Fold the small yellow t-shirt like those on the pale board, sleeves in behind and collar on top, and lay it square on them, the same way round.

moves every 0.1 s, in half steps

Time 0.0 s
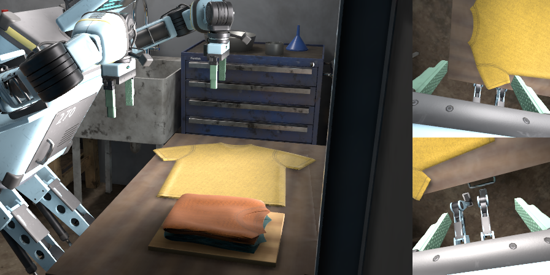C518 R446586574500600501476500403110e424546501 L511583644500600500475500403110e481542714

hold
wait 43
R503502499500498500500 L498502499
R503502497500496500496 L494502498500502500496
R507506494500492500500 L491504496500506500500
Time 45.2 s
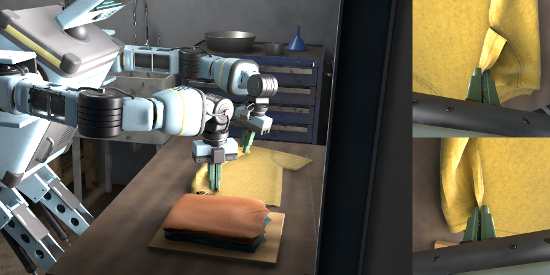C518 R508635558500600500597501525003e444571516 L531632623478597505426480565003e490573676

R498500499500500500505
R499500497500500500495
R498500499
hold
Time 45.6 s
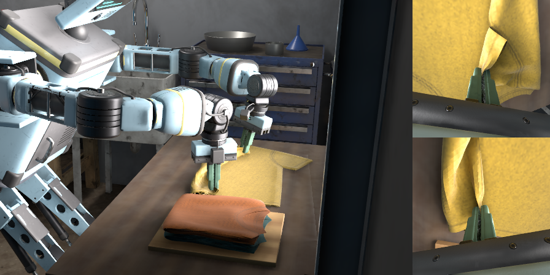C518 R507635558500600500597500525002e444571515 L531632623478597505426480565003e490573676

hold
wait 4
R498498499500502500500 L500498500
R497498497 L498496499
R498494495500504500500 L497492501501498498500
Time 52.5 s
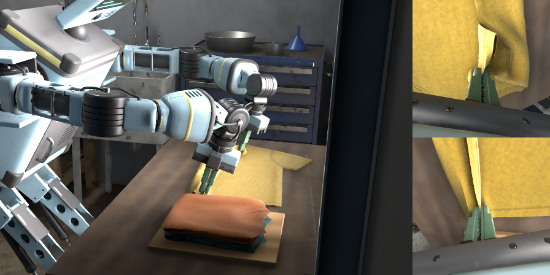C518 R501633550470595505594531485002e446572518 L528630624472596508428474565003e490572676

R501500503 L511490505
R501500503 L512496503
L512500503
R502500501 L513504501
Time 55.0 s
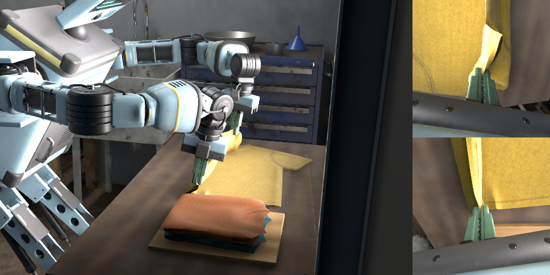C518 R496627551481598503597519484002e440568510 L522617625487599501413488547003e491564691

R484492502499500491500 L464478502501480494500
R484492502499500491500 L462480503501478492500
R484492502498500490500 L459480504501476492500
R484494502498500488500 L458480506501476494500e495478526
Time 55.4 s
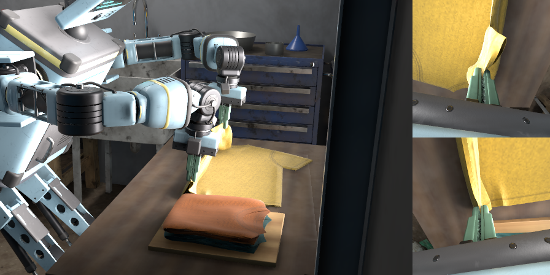C518 R492625551489599502598511484002e436567506 L514613625493600500406494532003e490561698

R483494504498500488500e481488483 L456484505501476494500
R481494503498500488500 L455486504502474494500
R481496503498500490500 L456488505502474494500
R481502503499500491500 L456496505501476494500
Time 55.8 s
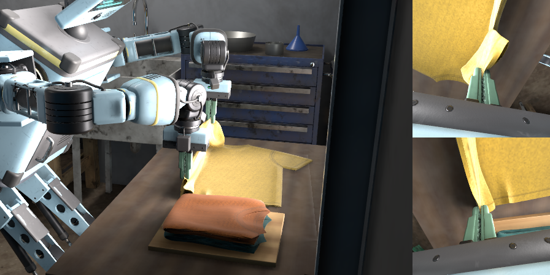C518 R488624552497600500599503484002e431565502 L504610627498600501401498514003e489556702

R483500504498500488500 L457498503501478494500
R481500503498500488500 L457502503501478494500
R482504501498500490500 L456506505499478493500
R482506501498500490500 L456510505499478491500
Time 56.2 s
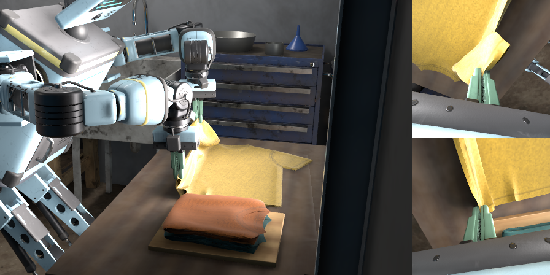C518 R485625552505600499599494484002e427565498 L494610627504600500400504497003e488555704

R481508503498500490500 L458514506501478492500
R481510503499500491500 L459518504501480494500e499492497
R483510504499500491500 L462520503501482494500
R485510504499500491500 L466520503501484494500
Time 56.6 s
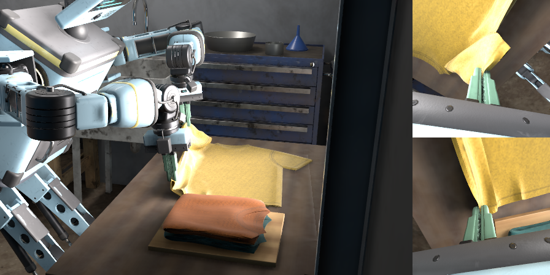C518 R481627553513599498598487484002e423566496 L485614628510599502402510482003e488554704

R486510503499500493500 L472518503502486494500
R488508502500500496500 L479514504502490496500
R493504501500500496500 L486510503502492496500
R497502501 L491506501
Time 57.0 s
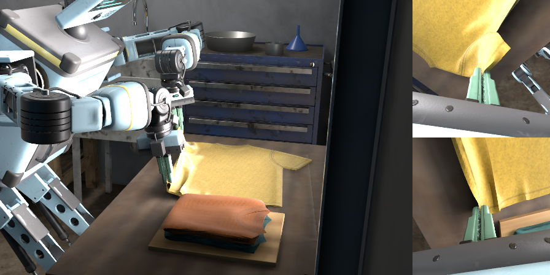C518 R478628553517599497597483484002e421567494 L481617629513599504405514474003e488554702

L496504500
hold
hold
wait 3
L503498499
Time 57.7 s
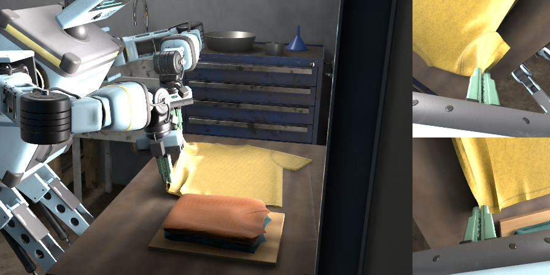C518 R478628553517598497597483484002e421567494 L480618629513599505405514473003e488554702

R502500501 L504498500
R504498500499500502500 L507496499499500502500
R507498499500500504500 L512496498498502504500
R509496499501500507500 L518494499498504504500
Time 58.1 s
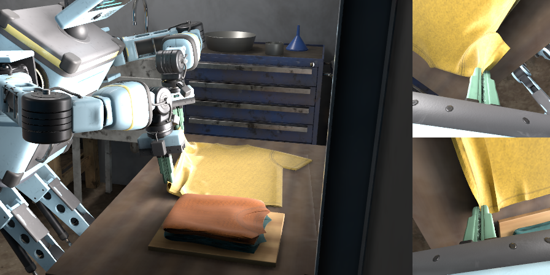C518 R479628553515599497597484484002e422567495 L482617629512599504404512474003e488555703

R509496499501500507500 L522494499498504504500
R512496498501500507500 L527494498498506504500
R514496497501500509500 L529494497498508506500
R514496497502500512500 L532496496499510506500
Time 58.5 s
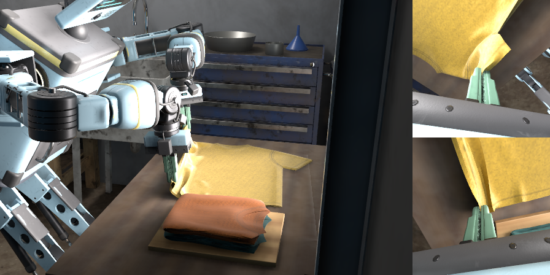C518 R481627553509600498598491484002e425567497 L487615628508600502403509479003e488556704

R514496497502500512500 L532498496499510506500
R514498497502500512500 L532498496498512506500
R514500497502500512500 L532498496497512507500
R513500499502500512500 L532498496499512508500
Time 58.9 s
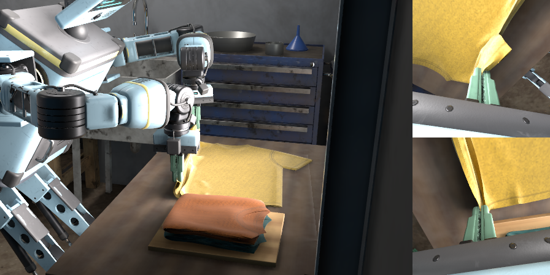C518 R484627552500600500599500484002e429567499 L494615628503600500401503487003e488557705

R513500499502500512500 L532500496499514508500e502502496
R513500499502500512500 L534502497498516506500
R514502497502500512500 L535506495498516506500
R514504497502500512500 L533510494499518508500
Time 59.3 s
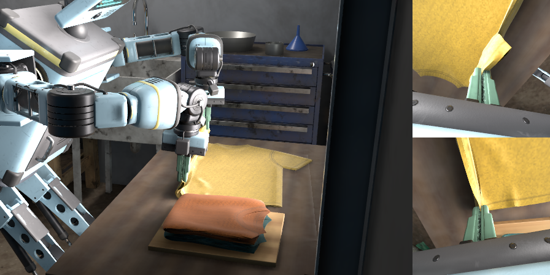C518 R488627552491600501598509484002e433567503 L502615627498600499400498499003e489559704

R513504499502500512500 L533512494499520508500
R512504498502500512500 L534514497497522507500
R512504498502500512500 L532514496497522507500
R512506497502500512500 L530516496499522508500
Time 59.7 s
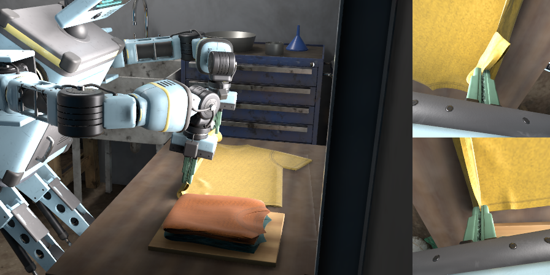C518 R490628552482598503597518485002e437568507 L509618626491600498401491515003e490563701

R512508498502500512500 L530518496499522508500
R512508498501500513500 L530520496498522510500
R512506498501500513500 L528520497498520510500
R510508498502500512500 L525522498499520513500
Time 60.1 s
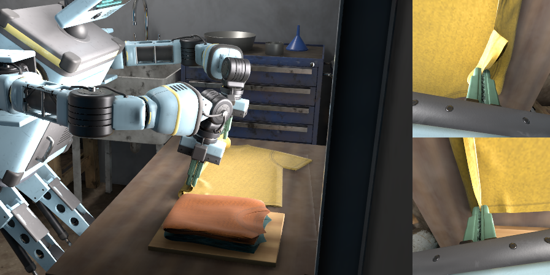C518 R493629552472596504595528485002e441569512 L516622625483599498406485531003e490566695

R510508498502500512500 L521522496501522513500
R510508498502500512500e520502524 L521524496501520513500
R507510499502500512500e515504520 L519524497501518513500
R507508499502500510500e514506517 L516522498501518513500e498512458
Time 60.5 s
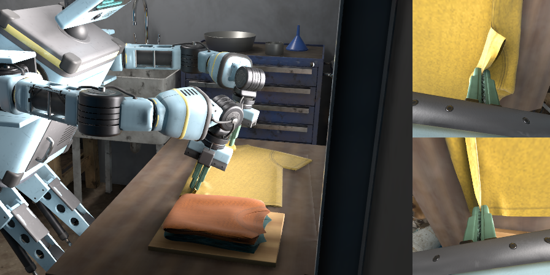C518 R495631551464593505592536485002e445571516 L520628624472596502414475544003e491571687

R507506499501500507500 L514520497502516512500
R505504498501500507500 L512516498501512509500
R502506501 L506516501501510507500
R502504501500500504500 L504508500502506505500
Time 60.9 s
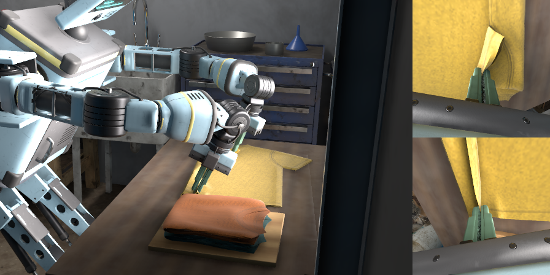C518 R496633551459591506590541486002e447572519 L523632624465594505421468553003e491573679

L503504499501504503500
R500502500
hold
hold
hold
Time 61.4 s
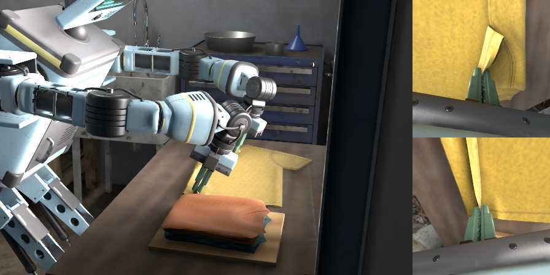C518 R496633551458591506590542486002e448572520 L523632624465593506423467554003e490574677

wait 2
R500500500500500500510 L500500500500500500511
R501498498500500500513 L500498500500502500524
R503498499501500498500
R502498501501502498506 L498498499501502498513
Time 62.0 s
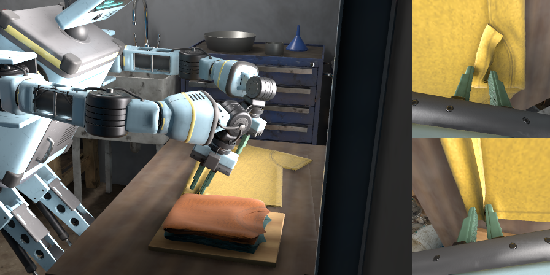C518 R496633551459591506590542486015e447572520 L523632624465593507423467555027e490574677

R502498501499502497500 L497498497500502496500
R502498501499500497504 L497498497500502496507
R502500501500500496500 L498500499500502496500
R503500499500500496500 L499500497501504494500
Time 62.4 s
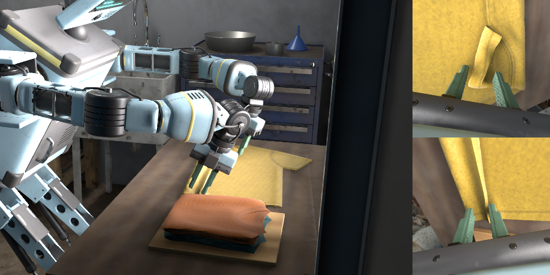C518 R497633551461592506591539485025e447572519 L523632624468594507423469556043e491573678

R503500499500500496500 L497500497499504493500
R503500499500500496500 L497500497499504493500
R504500500499500493500 L497502497498504490500
R504498500499500491500 L495504496496506485500
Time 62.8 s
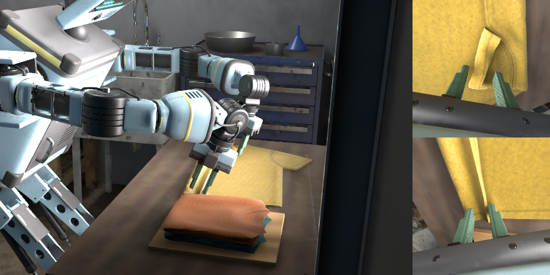C518 R497633551465593506592536485025e446572518 L522632623474596507423475559043e491572681

R505498498498500490500 L495504496493506480500
R507500499498500488500 L496506494492506477500
R507500499499500487500 L494506493492508477500e500490535
R507500499499500487500 L492506492492508479500e500490530
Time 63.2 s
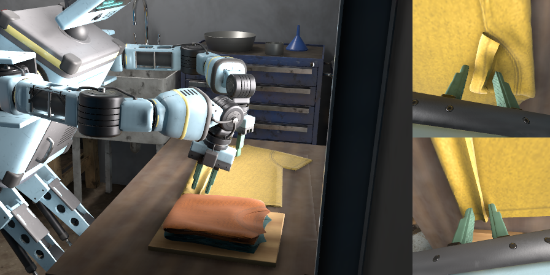C518 R499632551473596505595527485025e444571515 L521633621491600503423491564043e491571688

R507500499498500488500 L495502491494504484500e499490517
R509500499498500490500 L499502491496502489500e499496506
R509502499497500492500 L502504490
R509500499499500493500 L505502489
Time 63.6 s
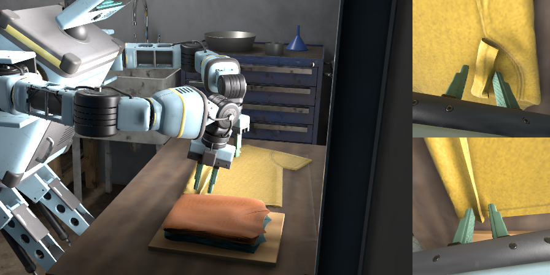C518 R501632550481598503597520484025e443570514 L520634620500600500424500565043e491570690

R510500498499500491500 L510498487
R508500497499500493500 L513500486
R510500498499500493500 L517500486
R512500498499500493500 L520500485
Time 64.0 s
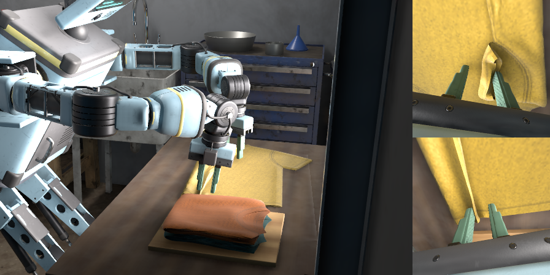C518 R503632550487599502598514484025e442570513 L523634616499600500424499565043e491570686

R510500498499500493500 L522500483
R512498498 L523500482
R512498498500500496500 L525500482
R512500498501500494500 L525500482
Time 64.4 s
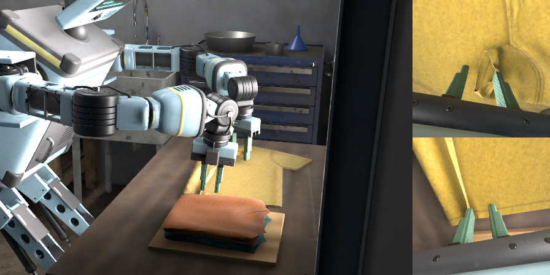C518 R505632550491600502598509484025e442570513 L528634613499600500424499565043e491571679

R512500498499500493500 L522500483
R512500498498500495500 L520500483
R514498497498500495500 L523500482
R516498498501500494500e505490504 L525500482
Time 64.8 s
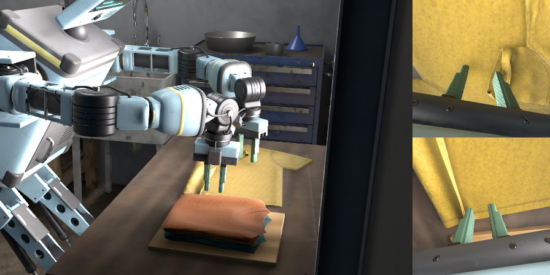C518 R508632549495600500599505484025e443570513 L533634609499600500424499565043e490572672

R516498498501500494500e505492504 L525498482
R514496497498500495500 L522496483
R514496497 L520496485
R514496497499500497500 L518496488
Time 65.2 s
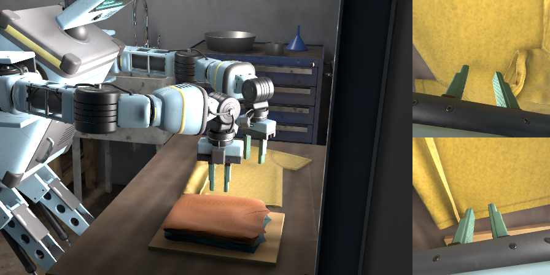C518 R511631549499600500599501484025e443568514 L538633605499600500424499565043e487573663

R512496498 L512494492
R512494498501500498500 L506492496
R512490498 L504488500
R510488498500500500503 L504486502
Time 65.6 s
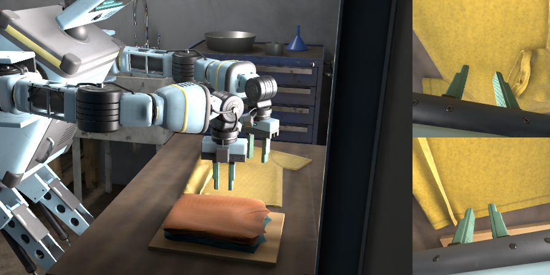C518 R514630548500600500599500484025e444568515 L540631604499600500424499565043e486572659

R510484498 L505480504
R512482498 L504476506500502500500
R510478498 L504472506
R509476499 L503468508
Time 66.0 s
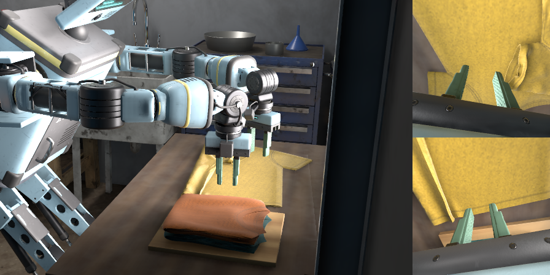C518 R516626548500600500599500484028e445567517 L541626605499600500425500566043e486570660

R509472499 L502464510
R507472499500500500504 L504464511500502500500
R507470499 L505462513e502472510
R507472499 L504462515
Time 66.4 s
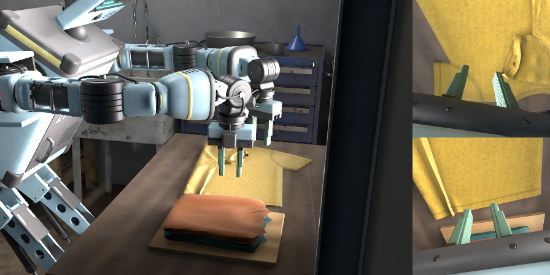C518 R518620548500600500599500484032e446564519 L542618608500600500426500567043e487565662

R504482500 L502476510
R501492498 L499492502
hold
hold
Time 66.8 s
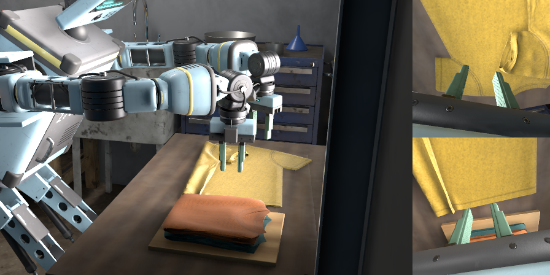C518 R518617547500600500599500484032e447563519 L542615609499600500426500567043e487563663

B501500500
B509500500
B524500500
R505506498500500500500 B539500499
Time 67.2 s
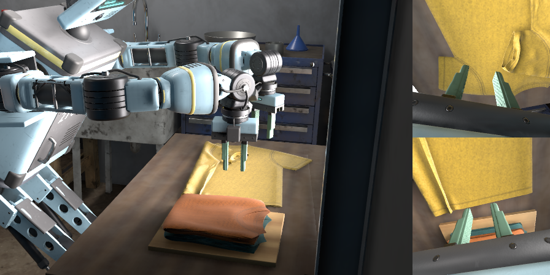C518 R522616547500600500599500484032e451563518 L545614608500600500426500567043e492563662

R510508498 B549500499
B551500499
B546500500
B534500500
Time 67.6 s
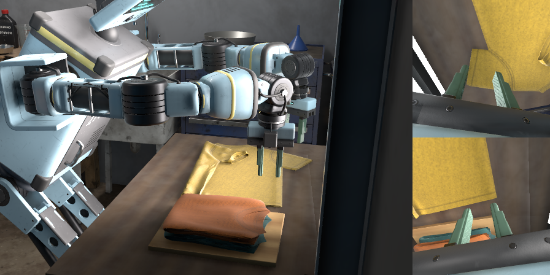C518 R544618541500600500599500484032e471563513 L568616602499600500426499567043e512563656

B518500500
hold
hold
hold
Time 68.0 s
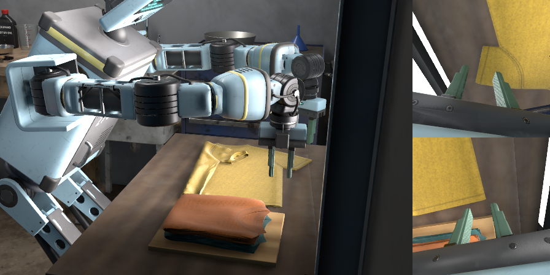C518 R547617540500600500599500484032e476563512 L571615601499600500426500567043e517563655

hold
hold
hold
hold
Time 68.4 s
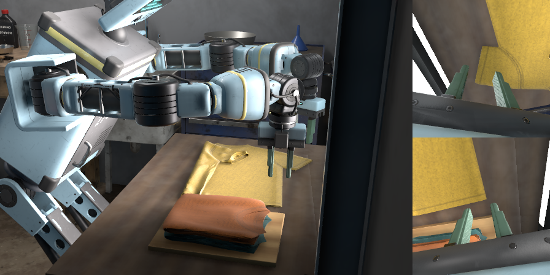C518 R548617540500600500599500484032e476563512 L571615601499600500426500567043e517563655

R499502502 L501502503
R501504503 L502504505500500500497
R501508503 L502508512500498500500
R500512504 L504510517500498500495
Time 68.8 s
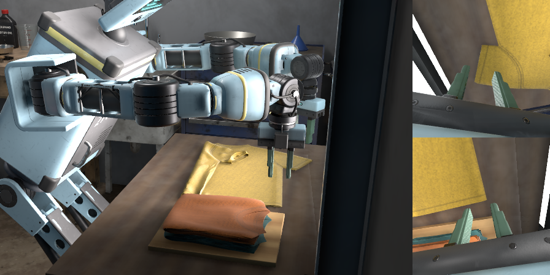C518 R548618540500600500599500484032e476563512 L572616602500600500425500567040e517563657

R499516506 L507516520500498500500
R501518509 L506520522500498500496
R501522507 L505524524
R499524506 L506524522500498500500
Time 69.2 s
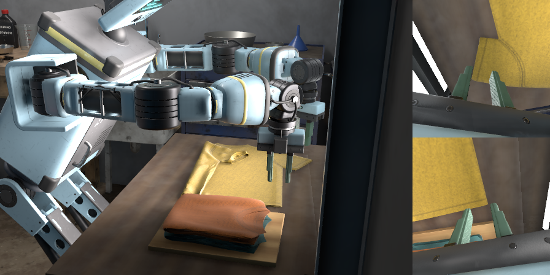C518 R548622542500600500599500484032e476566512 L573620607500600500425500566031e519566662

R500524504500498500500 L506526518
R500522504 L505526513500498500500
R499522502 L503528512
R499522502 L502526510
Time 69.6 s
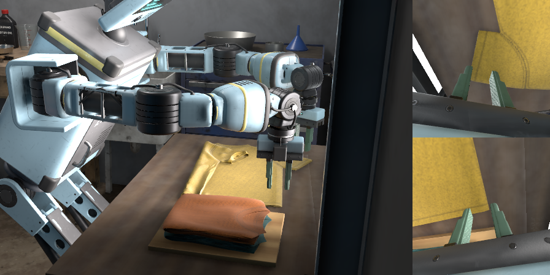C518 R548627542500600500599500484032e477568513 L574626611500600500424500564031e519569665

R500522500 L502528505
R500522500 L503528503
R498518499 L502524501
R500514500 L502518501
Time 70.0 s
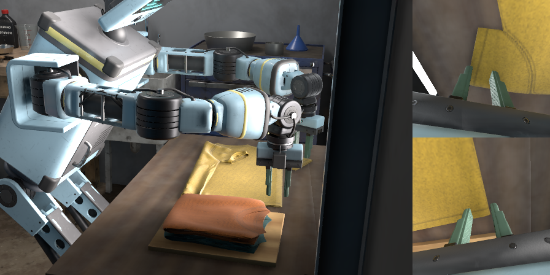C518 R547632542500600500599500484032e477571512 L575632611500600500424500564031e519572665

R500508500 L502512501
R500506500 L502508501
hold
hold
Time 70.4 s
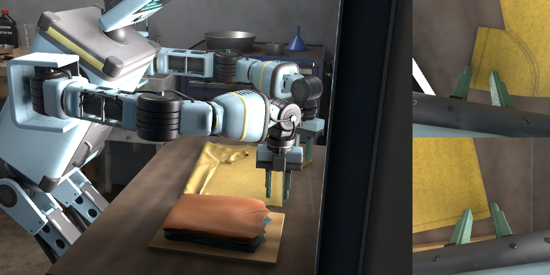C518 R547633542500600500599500484032e477572513 L575634612500600500424500564031e519573665

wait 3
R502502501 L498502499
R502504501 L497504501
R502504501 L499506502
R503504499 L499506502
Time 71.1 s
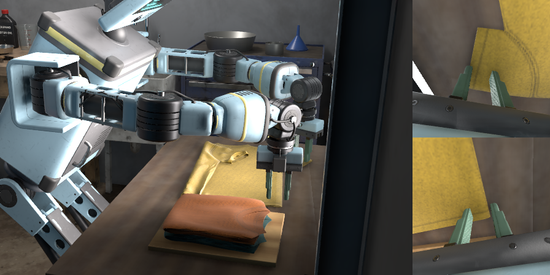C518 R548634542500600500599500484032e477572513 L575634612500600500424500564031e519573665

R503506499 L500506500
L500504500
R500504500 L500504500
R500506500 L500506500
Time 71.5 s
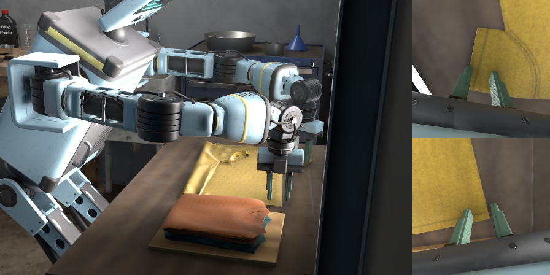C518 R548635542500600500599500484032e477572513 L574635612500600500424500564031e519574665

R500506500 L500506500
R500504500 L500504500
R500504500 L500504500
R500504500 L500506500500500500497
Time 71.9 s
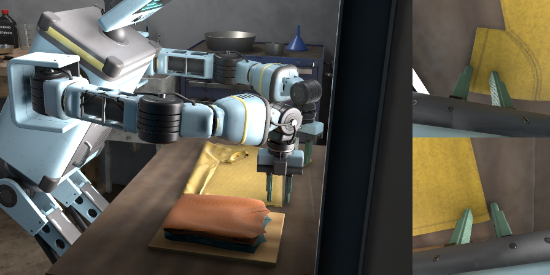C518 R548636542500600500599500484032e477573513 L574636612500600500424500564031e519574665

R500504500 L500506500
R500504500500500500496 L499506502500500500497
R496506500 L497506503
R493506501500500500495 L494506504500500500497
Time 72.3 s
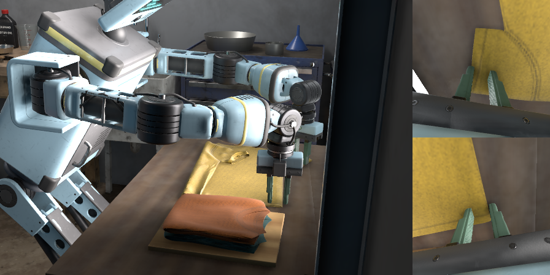C518 R548637542500600500599500484028e477574513 L574637612500600500424500564025e519575666

R493504501 L493506506
R496506500500500500494 L496506505502500501497
R496506500 L496506505
R497506501500500500497 L497506503502500501496
